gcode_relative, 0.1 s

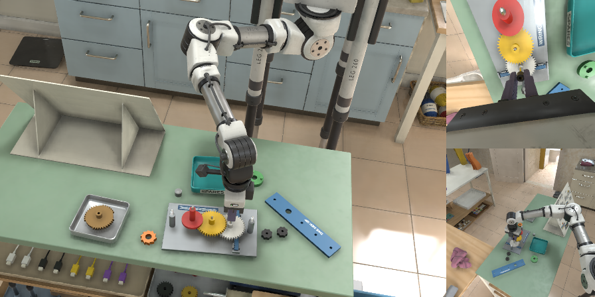R 768 -114 943, 0 -1 -100, -99 -17 0, 15. Base. Camera 1568 -23 2008, -69 -11 -72, -22 97 6

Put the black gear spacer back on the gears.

G91 G1 X-0.4 Y-0.3 Z-1.6 A0.0 B0.0 C0.0 S0.0
